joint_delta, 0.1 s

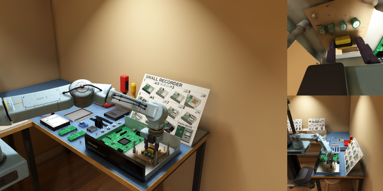R joints 18 80 -57 49 35 86 95, 620 -416 30, 1 -1 -100, 1 100 -1, 48. Torso joints 538. Base. Camera -118 -935 656, 72 58 -37, 63 -78 2

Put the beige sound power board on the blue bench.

R500499500500499501500460
